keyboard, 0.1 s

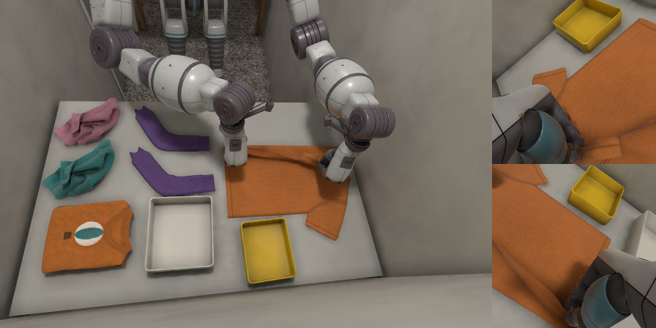R 60 776 406, -5 90 44, 8 44 -89, 0, tips 20 48 153, 29 63 155, 6 62 154. L 360 758 364, 2 90 44, 4 -44 90, 0, tips 21 -48 154, 31 -63 155, 6 -61 154. Base. Camera 822, 12 90 42, 99 -13 0

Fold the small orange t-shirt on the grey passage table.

R> f2 i1 L> f4 s2 e1
